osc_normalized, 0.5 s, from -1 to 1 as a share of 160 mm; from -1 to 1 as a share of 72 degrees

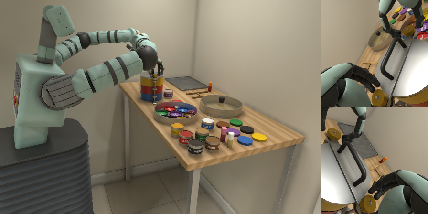R 618 22 167, 2 -1 -100, 100 9 2, 35, tips 12 15 105, 20 63 105, 5 63 105. L 660 172 169, 0 -1 -100, -74 68 -1, 34, tips 12 -16 104, 20 -62 105, 5 -63 105. Base. Camera -41 -1049 503, 50 77 -38, 84 -54 3

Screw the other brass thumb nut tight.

[-0.144, -0.054, 0.358, -0.001, 0.001, -0.040, 0.15, 0.000, 0.000, 0.000, 0.000, 0.000, 0.000, 0.000, 0.000, 0.000, -0.126, 0.036, 0.389, -0.002, 0.003, 0.094, 0.16, 0.000, 0.000, 0.000, 0.000, 0.000, 0.000, 0.000, 0.000, 0.000, 0.000, 0.000, 0.000]
